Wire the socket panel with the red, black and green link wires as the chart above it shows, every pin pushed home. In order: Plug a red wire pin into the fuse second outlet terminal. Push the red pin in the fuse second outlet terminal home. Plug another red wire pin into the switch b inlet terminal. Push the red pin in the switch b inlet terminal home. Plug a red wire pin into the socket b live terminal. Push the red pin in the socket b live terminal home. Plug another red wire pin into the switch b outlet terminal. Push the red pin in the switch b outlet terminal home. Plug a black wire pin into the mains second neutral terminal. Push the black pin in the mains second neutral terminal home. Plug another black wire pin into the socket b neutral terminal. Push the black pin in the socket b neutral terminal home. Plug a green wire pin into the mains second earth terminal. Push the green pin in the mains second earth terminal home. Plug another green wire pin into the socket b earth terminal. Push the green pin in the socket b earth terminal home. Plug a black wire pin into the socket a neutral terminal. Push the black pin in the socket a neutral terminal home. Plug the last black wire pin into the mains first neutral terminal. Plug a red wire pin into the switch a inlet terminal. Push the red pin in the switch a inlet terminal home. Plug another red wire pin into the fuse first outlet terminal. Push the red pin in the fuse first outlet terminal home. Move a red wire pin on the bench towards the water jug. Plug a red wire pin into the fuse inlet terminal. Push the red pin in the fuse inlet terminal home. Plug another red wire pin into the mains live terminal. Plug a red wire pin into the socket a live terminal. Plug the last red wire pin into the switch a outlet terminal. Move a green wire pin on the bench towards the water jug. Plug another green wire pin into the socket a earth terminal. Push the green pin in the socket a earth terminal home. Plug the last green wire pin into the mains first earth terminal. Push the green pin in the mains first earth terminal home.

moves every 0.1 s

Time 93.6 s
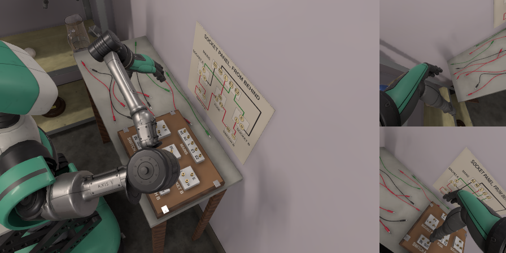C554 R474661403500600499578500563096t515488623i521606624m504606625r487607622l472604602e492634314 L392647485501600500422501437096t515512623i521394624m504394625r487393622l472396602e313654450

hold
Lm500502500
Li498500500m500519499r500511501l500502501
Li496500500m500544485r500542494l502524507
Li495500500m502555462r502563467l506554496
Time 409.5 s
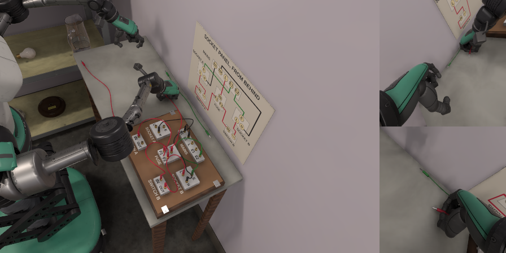C554 R494728445496600505576499565000t518537605i519555606m507544571r491540564l479539557e462656345 L452690482500600500400500492036t515489613i515418613m506456575r490460566l479461559e345657483

Rt501505499i501495499m500500497r500500497l501500497
Rm500500497 L501500499t501497496i501503496
R500497500m500500497r499500497l500500498 L505499495500501499500t502492494i502508494
R500494499t500505498m500500497r499500497l500500498 L510498490500501497500t502489495i502511495
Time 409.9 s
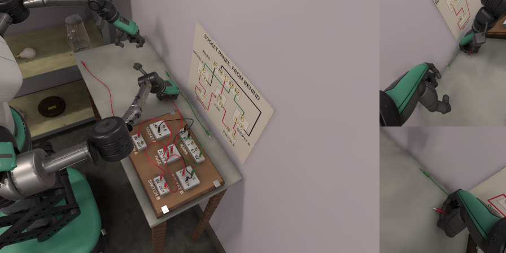C554 R493727445496600505576500566000t518537606i519555608m507544568r490540560l479539554e462656345 L453689480501600500400501493028t516483608i516424609m506456575r490460566l479461559e346657483

R502485496499499499500 L518497483500500495500t501490497i501510498
R503477492497499497500t500506497i500494497m500500497r500501497l500501498 L526496475501500493500t501489499i501510500e517494497
R506468485495498495500 L533494468501500491500i500505500
R509462479493498493500i501494497m500500497 L536493464501500490500i501505500
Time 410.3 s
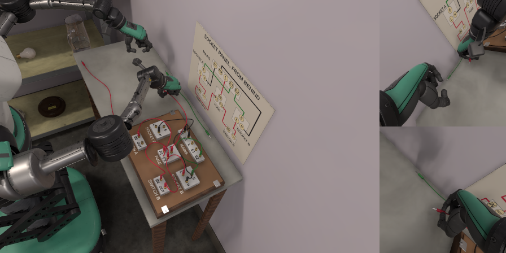C554 R496717440501600501574499567000t517537606i519554608m507544564r490541557l479540552e462651342 L466687470511599501401511493011t517471607i517434608m506456575r490460566l479461559e352655482

R511458473492497492500t501506498m500501498r500501499l500501499e499471483 L538495463500500489500t501496500i501504500
R513456471491496490500 L538494464500500489500t500505499i501503499m500500499e529498492
R514458468490496490500 L535495467500500490500t500500498i501507497m500500497r500500498l500500498e527497491
R515462466489496490500r500501499 L530493471501500491500t500499500i500501500m500501500r500500501l500501500e523497491
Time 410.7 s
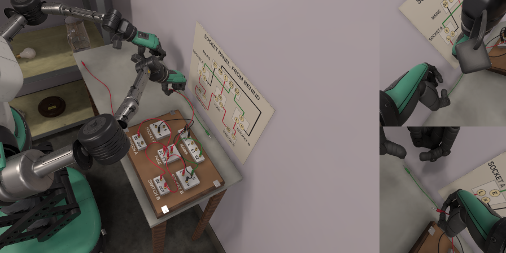C554 R502699428516598489570497571000t517537606i519554608m507545563r490542557l478541551e461639334 L482685456525597502403525493008t517472605i519440606m506456573r490460565l479461558e364654479

R516473461489497490500 L522497478500500493500r500500501l500500501e518500493
R518482458490497490500 L514498486500500495500i499499501r500500501l500500501
R521491454490496490500 L507499494t500497499i500504499m500500499r500500499l500500499
R522497451489496490500 Lt500499500i499500500m500499500r500500499l501500500
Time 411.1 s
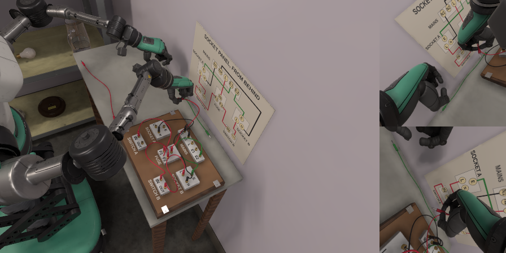C554 R512692409531592476566497575000t517537606i519554608m507545563r490542556l478541551e461633322 L488684451530595502405530493004t518468606i518441607m506457574r490460566l479461559e370654477

R522500449489497490500e499496466 L500499500r500500501l500500501
R522500450490497490500 Li500498501r500500501l500500501
R521503451490496490500e501508464
R520507453490496490500e502514466
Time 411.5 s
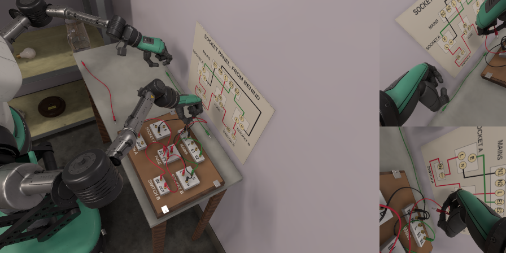C554 R522693388546582466561498579000t517537606i519554608m507545563r490542556l478541551e461634307 L488684451531595502405531493006t518468606i518439608m506456574r490460566l479461560e370654477

R518514460491497491500e503519471
R514520469492498492500e503519478
R508523481494498494500e504519486
R504522490496499496500e505519493
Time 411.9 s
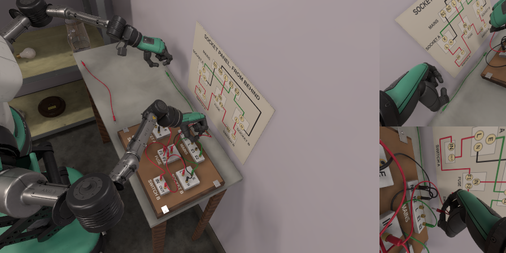C554 R527700377556573460558500581000t517537606i519554608m507545563r490542556l478541551e463641297 L488684451531595502405531493006t518468606i518439608m506456574r490460566l479461560e370654477

R501516496
R500510499
hold
hold
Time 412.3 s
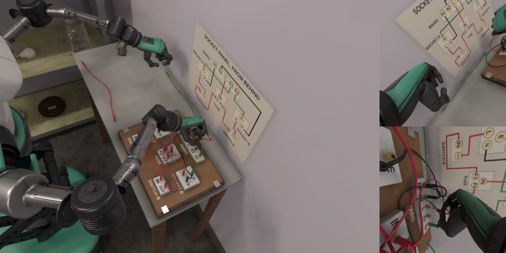C554 R528704376556572460558500581000t517537606i519554608m507545563r490542556l478541551e464645297 L488684451530595502405531493006t518468606i518439608m506456574r490460566l479461560e370654477

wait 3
R500501500
R499502500
R499504501
R498505501
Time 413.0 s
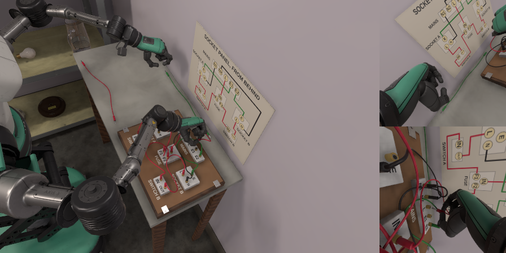C554 R528705376556572460558500581000t517537606i519554608m507545563r490542556l478541551e464645297 L488684451530595502405531493006t518468606i518439608m506456574r490460566l479461560e370654477

R498505501
R497504501
R496501501502500500500
R495500501505499499500t503506498r499501500l500501500
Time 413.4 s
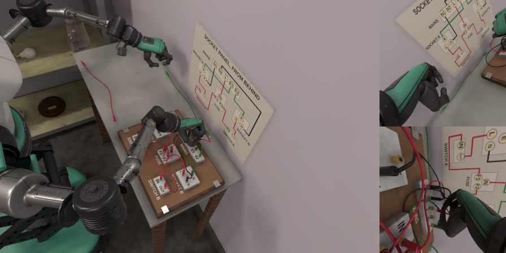C554 R527706377556572460558499581000t517537606i519554608m507545563r490542556l478541551e464646297 L488684451530595502405531493006t518468606i518439608m506456574r490460566l479461560e370654477

R494499502508499498500
R493499503509499498500
R493500503508500498500
R494500502506500499500
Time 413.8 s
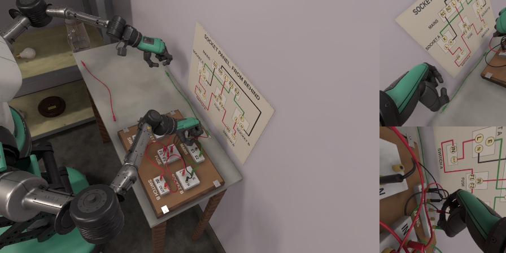C554 R524706378559575469558488581000t517537606i519554608m507545563r489543556l478542551e464648293 L488684451530595502405531493006t518468606i518439608m506456574r490460566l479461560e370654477

hold
R499501501502499500500
hold
R499501500500500500500
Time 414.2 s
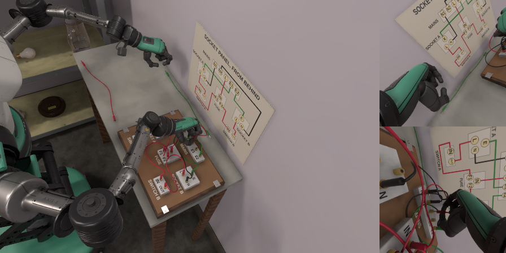C554 R524706378559576472557485581000t518537607i519554608m507545563r489543556l478542551e464649291 L488684451530595502405531493006t518468606i518439608m506456574r490460566l479461560e370654477

hold
hold
R500502501t502507496i501493496
R500503500t502511494i502490494
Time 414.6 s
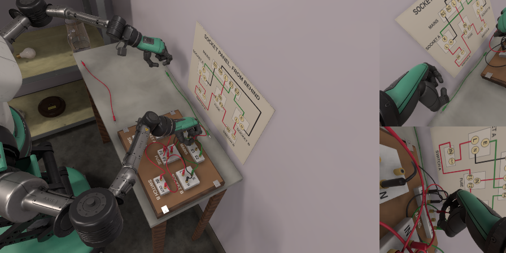C554 R524706378559576472557485581000t518537606i519554608m507545563r489543556l478542551e464649292 L488684451531595502405531493006t518468606i518439608m506456574r490460566l479461560e370654477

R500505500
R499506500i502489494
R500508500t503511494
R500510499
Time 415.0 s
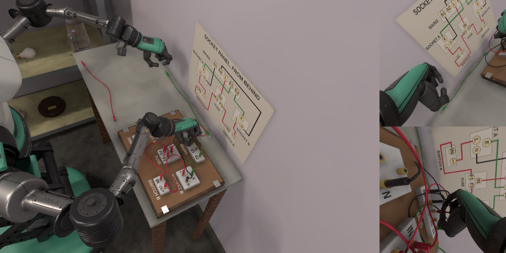C554 R524707378559576472557485581000t517537606i520554608m507545563r489543556l478542551e464649292 L488684451531595502405531493006t518468606i518439608m506456574r490460566l479461560e370654477

R500511499
R499511499
R500510499
hold
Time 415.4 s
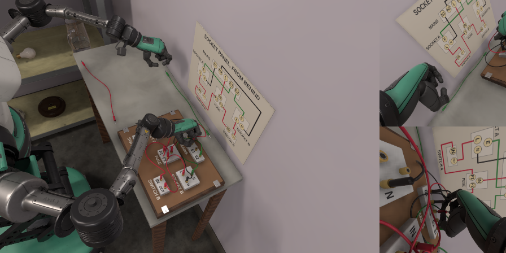C554 R523708378559576472557484581000t516538605i521555608m507545563r489543556l478542551e464650292 L487684451531595502405531493006t518468606i518439608m506456574r490460566l479461560e370654477

hold
hold
R500508498e500499500
R500510498e500498501
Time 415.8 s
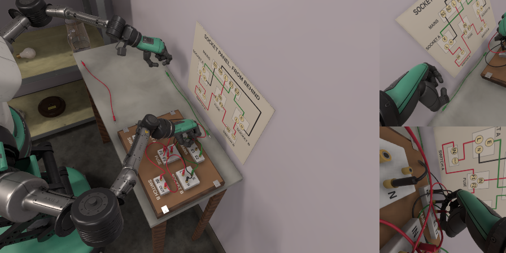C554 R523709378560575473557484581000t516538605i521555608m507545563r489543556l478542551e464650292 L488684451531595502405531493006t518468606i518439608m506456574r490460566l479461560e370654477

Re501502502
hold
hold
hold
R501511498
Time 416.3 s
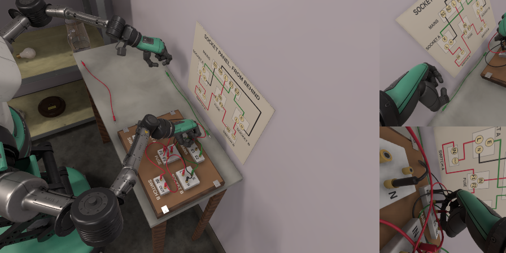C554 R523709378560575472557484581000t516538605i521555608m507545563r489543556l478542551e464650292 L487684451531595502405531493006t518468606i518439608m506456574r490460566l479461560e370654477

R501513498
hold
hold
hold
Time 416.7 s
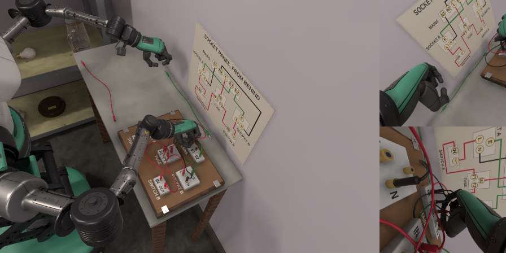C554 R523710378560576473557484581000t516538605i521555608m507545563r489543556l478542551e464650292 L487684451531595502405531493006t518468606i518439608m506456574r490460566l479461560e370654477

Rt503508498i500490495m500500501l501499500 L497504497500499501500
R500510498t500495505i498502501m500499505r500498504l501498502 L491508493499498502500
R500508498t500480508i497519505m499501507r501496505l501498506 L483513487499497503500
R501505499t499475507i496525506m499499509r500499505l501498507 L476518481498497504500
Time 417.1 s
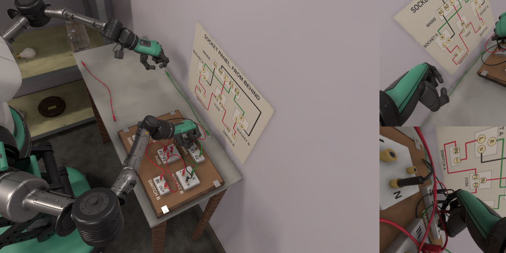C554 R523711378559576472557485581005t516532610i519559610m507545566r490541559l479540554e464650292 L484687448529596502405529491006t518468606i518439608m506456574r490460566l479461560e368655478

R501500499t498482503i495527504m499499509r500500504 L468522476497496505500
R501499500t498490500i495520500m500498508r500500504l500499503 L464526474497495506500e490502504
R501498500t500496500i496513499m500500507 L463527473497494507500
R502497500t500497500i498507499m500501506r500500502l500500501 L463527473497494507500
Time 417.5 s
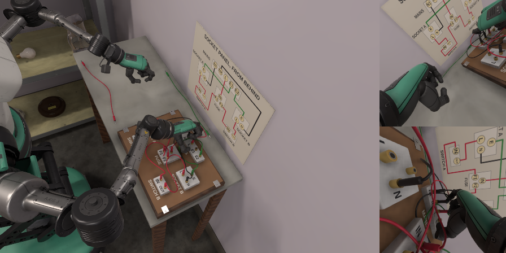C554 R523710378559576472557485581038t514512613i514589613m506542573r490540565l479539559e464650292 L469697437522598500404521483006t518468606i518439608m506456574r490460566l479461560e363656480

R502495500i501496500m500502505r500500502 L463527472497494507500
R501494500t501500500i501492501r500500501 L462527472497494507500
R500492501m500502503 L462527472497495508500e501503500
R499492501i501496500 L463527473497495507500e503503499
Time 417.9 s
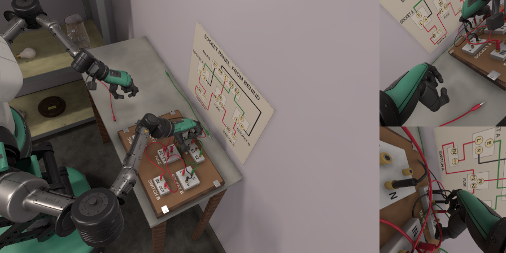C554 R523708379559576472557485581037t515512613i514584614m506543577r490540566l479539560e464650292 L453709425512599496404511474006t518468606i518439608m506456574r490460566l479461560e362659480

R498492501m500501500 L467525475498495506500
R497493501 L471524479498496506500
R498492501m500500497 L480519485498497504500
R497492501m500499497 L487515491499498503500
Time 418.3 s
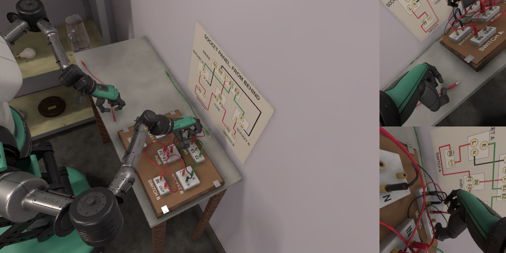C554 R522705379559576472557485581036t515512613i515582613m506544577r490540566l479539560e464648292 L442718416506600494405503468006t518468606i518439608m506456574r490460566l479461560e365662480

R497491501 L494509496
R497488501e498494499 L497505498
R498483498502499502500e495492493
R499478493505499504500e492494484 L500501500
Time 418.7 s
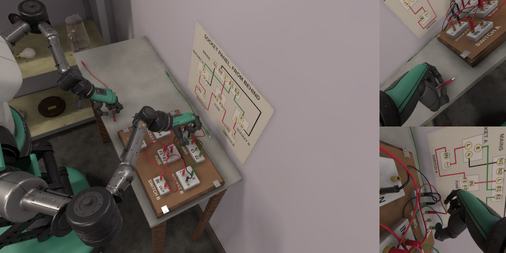C554 R521700379558577473557485581036t515512613i515582613m506543574r490540566l479539560e463646291 L440721415505600493406502467006t518468606i518439608m506456574r490460566l479461560e365663480

R501473483508498506500e487498472
R502470474510497508500
R504474462512496510500
R506481454514496512500
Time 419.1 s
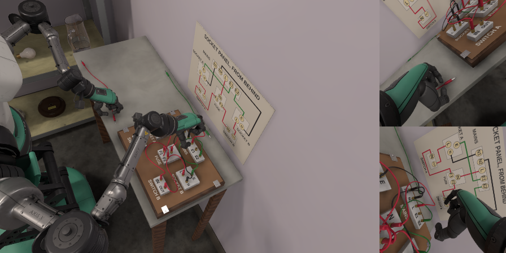C554 R521690372552584484556481581036t515512613i515582613m506543574r490540566l479539560e456647276 L440721415505600493406502467006t518468606i518439608m506456574r490460566l479461560e365663480

R507488447514496512500
R508493444514496512500
R508495443514496512500
R507496443514496512500
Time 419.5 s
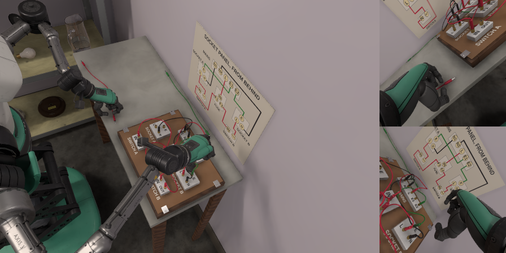C554 R525686348534594507555474579036t515512613i515582613m506543574r490540566l479539560e444658259 L440721415504600493406502467006t518468606i518439608m506456574r490460566l479461560e365664480

R506496448513496511500
R505497456511496509500
R504498468508497507500
R502499479505498505500
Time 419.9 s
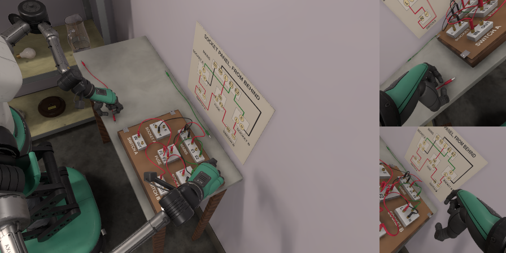C554 R527684330521595524555469578036t515512613i515582613m506543574r490540566l479539560e438664254 L440721415504600493406502467006t518468606i518439608m506456574r490460566l479461560e365664480

R501499490
hold
hold
hold
hold
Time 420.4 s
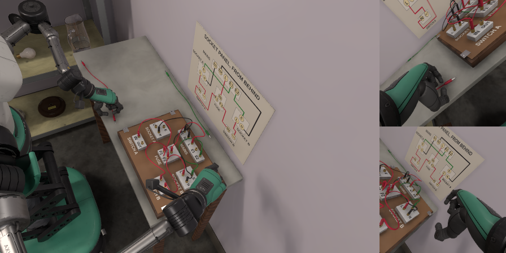C554 R527684327518595525555469577036t515512613i515582613m506543574r490540566l479539560e437664253 L440721415504600493406502467006t518468606i518439608m506456574r490460566l479461560e366664480

L502501499
L504504498499499500500
L506507497
L507508497500499500500
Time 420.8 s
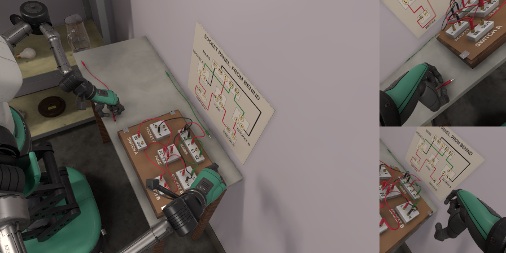C554 R527684327518595525555469577036t515512613i515582613m506543574r490540566l479539560e437664253 L442723414505600493406502466006t518468606i518439608m506456574r490460566l479461560e367664479

L506508498500499500500
L504507500
L502505501e502499499
L501503501
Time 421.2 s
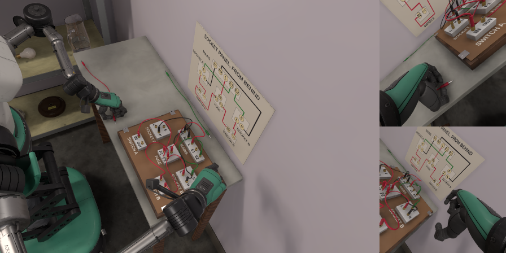C554 R527684327518595525555469578036t515512613i515582613m506543574r490540566l479539560e437664253 L444726414505600493406502465005t518468606i518439608m506456574r490460566l479461560e369665478

L500502500
Li499499500
hold
Lt500500501
Lt500498501i500502501
L500501500t500495501i500504501
Li500505500
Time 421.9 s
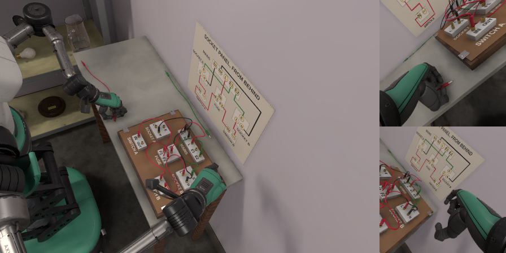C554 R527684327518595525555469577036t515512613i515582613m506543574r490540566l479539560e437664253 L444726414505600493406502465003t517466606i518440608m506456574r490460566l479461560e369665478

L499501500t500497500i501505500
Li501505500
Lt500501500i500501500
Lt500501499i500501499r500500499l500500499
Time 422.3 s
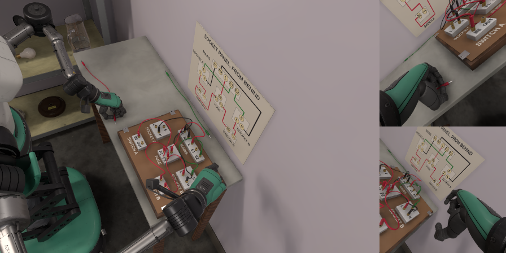C554 R527684327518595525555469577036t515512613i515582613m506543574r490540566l479539560e437664253 L444726414505600493406502465000t517464606i519444608m506456574r490460566l479461560e369665478

Lt500498498i500503498m500500497r500500497l500500498
Lt501496497i501505497l501500497
Li501504498m500500497r500500497l501499497
Lt501495498i501505498m500500497r500500497
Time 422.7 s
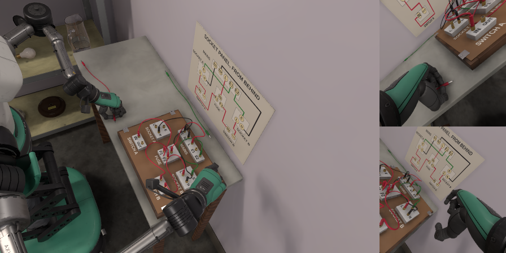C554 R527684327518595525555469577036t515512613i515582613m506543574r490540566l479539560e437664253 L444726414505600493406502465000t518463605i519445607m506456571r490460563l479461557e369665478

Rt500503496i500497496 Lm500500497r500500497l501499498
Rt501508494i501492495 L500497500m500500497r500500497l500500498
Rt502511494i502488495 L500494500i501505498m500500497r500500497l500500498
Rt502510497i502490498 L503487499502501500500t500495498m500500497l500500498
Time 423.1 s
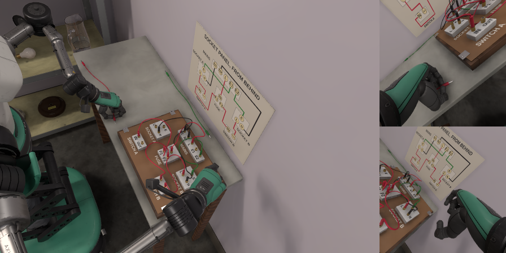C554 R527684327518595525555469577028t516517608i516577609m506543574r490540566l479539560e437664253 L444725414504600493406502465000t518463605i519446607m507456568r490460560l479460555e369665478

Rt501511499i501491499 L507481498505501501500i501506497m500500497r500499497l500499498
L513475496509502502500
Ri500495500 L518472493513503502500t501494498m500500497l500499498
Rt500504500i500495500 L523469492516505503500e533473476
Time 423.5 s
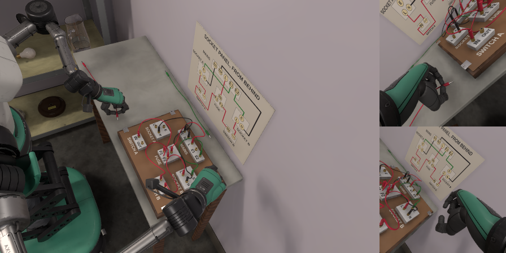C554 R527684327518595525555469578010t517530606i517566608m506543574r490540566l479539560e437664253 L448716413502600504405503468000t518463606i519446608m507456564r490459557l478459552e377659474

Rt500496499i501497499 L526468491518505503500m500499498r500499499l500499499e534471471
Rt500497500i500498500 L527467491519505503500e532472468
Rt500501500i500499500 L526468490519505503500
L527470490519505503500r499498499
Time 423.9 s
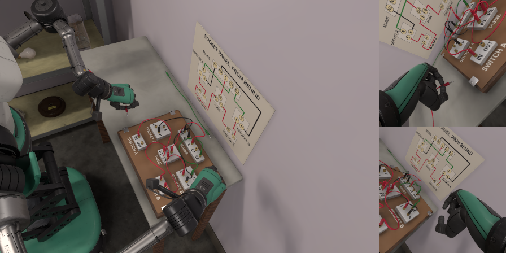C554 R527684327518595525555469578009t517528606i518563608m506543574r490540566l479539560e437664253 L459702410497595530403505476000t518463606i519446608m507455562r490458556l478458551e391647462

L528473490519505503500
Rt501503498i501495498m500500499r500500499l500500499 L530479489519505503500
Rt500501500i500499500m500501500r500501500l501500500 L533486488519505503500
Rt500502499i500498499 L535494487519505503500
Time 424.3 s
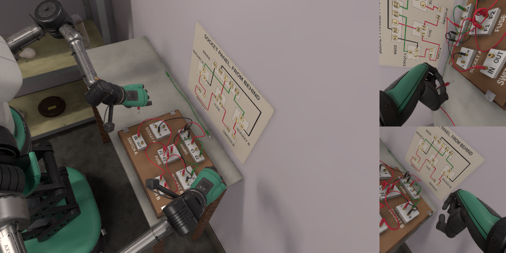C554 R527684327518595525555469578004t518532606i518560607m506543574r490540566l479539559e437664253 L470693407495585552401504484000t518463606i519446608m507455562r490457556l478458551e401641446

Rt500500501i500502501m500500501r500500501 L535502488518505503500
Ri500501501 L530511490516505502500e519516465
L524517492514505502500e516523473
L515521495510504501500e511525485
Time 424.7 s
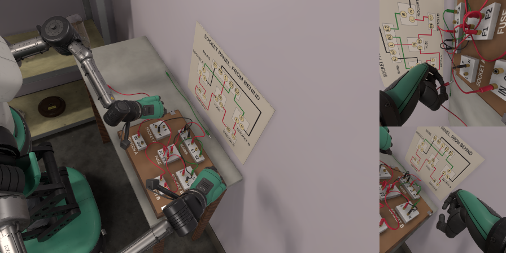C554 R527684327518595525555469577005t518532606i518562608m506543574r490540566l479539560e437664253 L485695403494568573400501491000t518463606i519446608m507455562r490457556l478458551e409646430

L507520497506502500500e507524494
L502515499e504520500
L500509500e502513502
Le501506501
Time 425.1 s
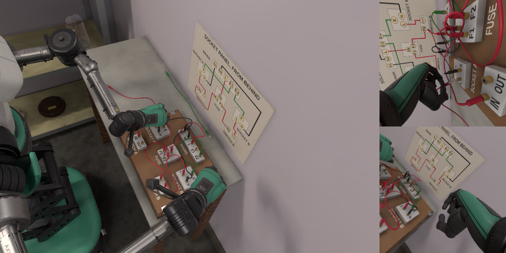C554 R527684327518595525555469577005t518532606i518562608m506543574r490540566l479539560e437665253 L487702403495564577400501493000t518463606i519446608m507455562r490457556l478458551e412654429

hold
hold
hold
hold
hold
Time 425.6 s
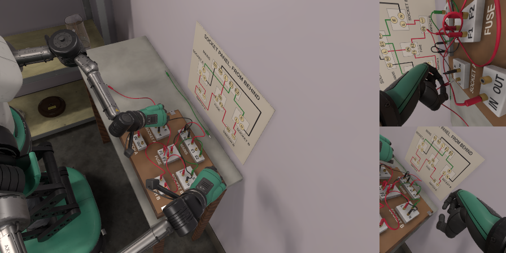C554 R527684327518595525555469577005t518532606i518562608m506543574r490540566l479539560e437664253 L487702403495564577400501493000t518463606i519446608m507455562r490457556l478458551e412655429

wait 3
L500501500
L500503500e501507501
L500504499e501511502
L500505499e500512503
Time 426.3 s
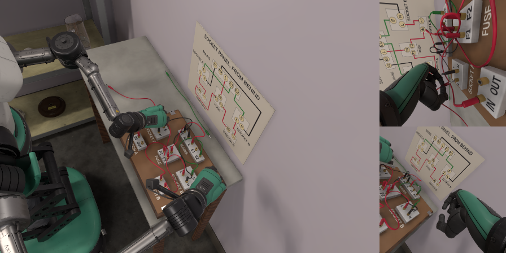C554 R527684327518595525555469578005t518532606i518562608m506543574r490540566l479539560e437665253 L487703403495564577400501493000t518463606i519446608m507455562r490457556l478458551e412657429

L500505499e501511500
L500504498e501510499
L499503498500501499500e500508502
L499502497499501499500e500508502
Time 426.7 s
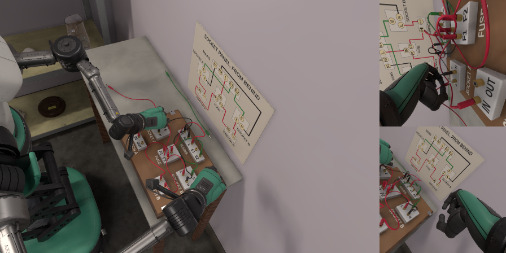C554 R527684327518595525555469577005t518532606i518562608m506543574r490540566l479539560e437664253 L487705402496564577400502493000t517463606i519446608m507455562r490457556l478458551e412661430

L499501496495501497500e499512506
L499500494492501495500e498515510
L498499493490501492500e497513512
L498499493490501492500t502496498i501507496
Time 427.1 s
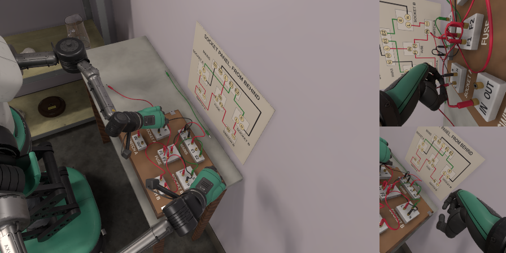C554 R527684327518595525555469578005t518532606i518562608m506543574r490540566l479539560e437665253 L487705400502571570401508494000t517463606i519446608m507455562r490457556l478458551e411666433

L499499494491501493500t501494497
L499500495494500495500
L499500497497500498500
hold
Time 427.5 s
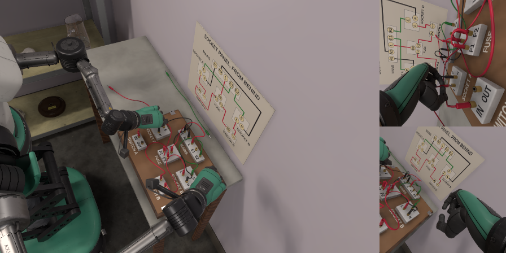C554 R527684327518595525555469577005t518532606i518562608m506543574r490540566l479539560e437664253 L487705398507577564401515493000t517463606i519446608m507455562r490457556l478458551e410668436

L500500499
hold
hold
hold
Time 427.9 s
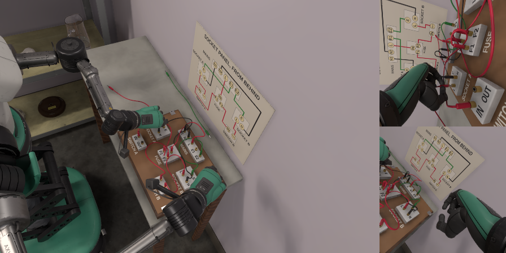C554 R527684327518595525555469578005t518532606i518562608m506543574r490540566l479539560e437664253 L487705398507577564401515493000t517463606i519446608m507455562r490457556l478458551e410668436

hold
hold
L500501500
L499502500t502490495i502510494m500500501
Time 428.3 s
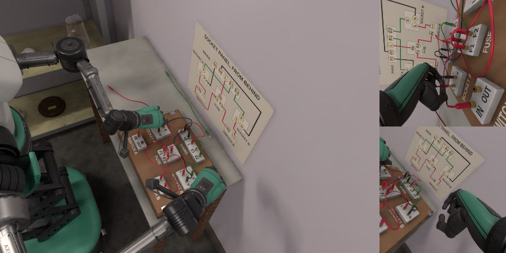C554 R527684327518595525555469578005t518532606i518562608m506543574r490540566l479539560e437664253 L487705398507577564401515493000t516463606i519446608m507455562r490457556l478458551e410668436

L499504500t502488494i502512493
L499505500
L499507500t502488493i501513492
L499509500
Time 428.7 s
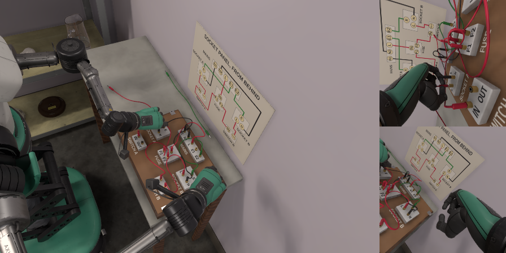C554 R527684327518595525555469577005t518532606i518562608m506543574r490540566l479539560e437664253 L486706398508577564401515493000t515462606i520445609m507455563r490457556l478458551e410668436

L499509500
L499509501
L499508501
hold
